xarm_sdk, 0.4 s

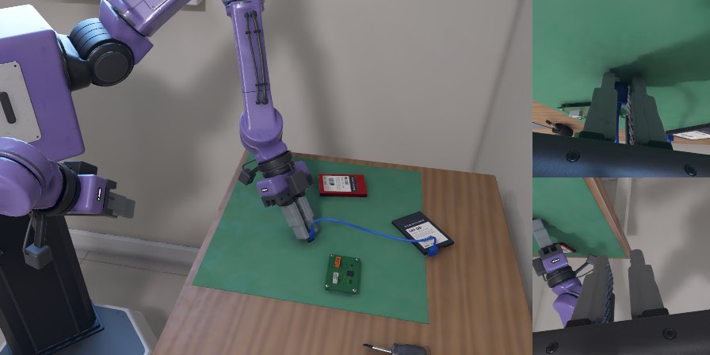R 356 153 170, -31 62 -72, -74 -63 -22, 19. L 420 471 19, 56 12 -82, -21 98 0, 14. Camera 989 17 669, -68 44 -59, 54 84 0
right.set_servo_cartesian([355.8, 153.4, 170.2, -162.8, 41.1, -38.2])
right.set_gripper_position(170)
left.set_servo_cartesian([420.5, 470.5, 19.3, -179.9, 34.6, -167.8])
left.set_gripper_position(130)

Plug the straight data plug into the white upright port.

right.set_servo_cartesian([356.6, 154.1, 169.6, -162.9, 41.1, -38.3])
left.set_servo_cartesian([419.6, 471.9, 16.6, -180.1, 19.9, -167.8])
left.set_gripper_position(0)
